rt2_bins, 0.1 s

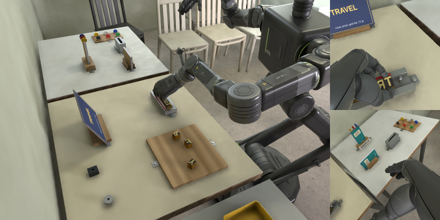R 366 -381 290, 40 63 -66, 68 -69 -25, 96, tips 15 -12 123, 21 106 124, 4 106 125, -13 107 122, -28 104 102. L 557 -42 40, 15 -45 -88, -95 -30 0, 12, tips 16 -28 124, 15 -65 126, 7 -45 63, -10 -42 56, -22 -42 51. Base. Camera 665 871 694, -11 -77 -63, -99 14 0

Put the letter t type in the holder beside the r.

0 128 128 128 128 128 128 0 128 128 128 128 128 128 128 128 128 128 128 128 128 128 128 129 128 136 128 128 128 217 128 130 128 128 126 128 128 128 128 128 128 128 128 128 128 128 128 128
